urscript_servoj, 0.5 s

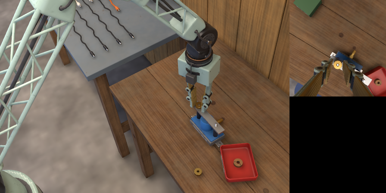R joints 0 39 105 0 36 157, 790 1 121, 0 0 -100, 40 -91 0, 35. Torso joints 161. Camera 313 -652 1140, 24 60 -76, 86 -50 -12
servoj([-0.0028, 0.6872, 1.8244, -0.0041, 0.6312, 2.7322])
rq_move(204)
set_torso([0.161])

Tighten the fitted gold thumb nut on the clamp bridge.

servoj([-0.0030, 0.6864, 1.8264, -0.0049, 0.6275, 1.9226])
